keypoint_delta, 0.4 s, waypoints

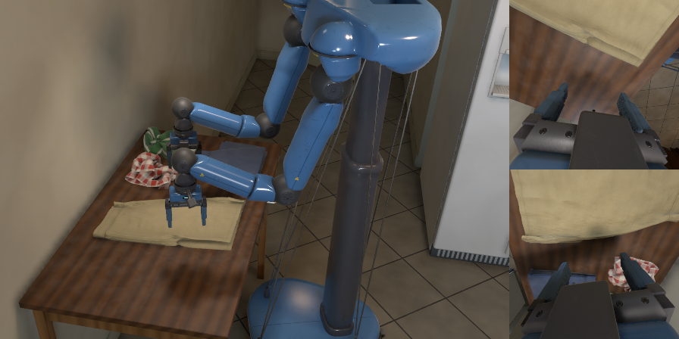R -225 1073 1709, -1 100 0, -99 -1 -13, 94. L -182 1074 1371, 0 100 0, 99 0 13, 94. Base. Camera 2041, 1 54 84, 100 -3 0

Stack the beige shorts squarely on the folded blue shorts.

R499501500499499500499500500 L499501500500499500500500500 B532577380
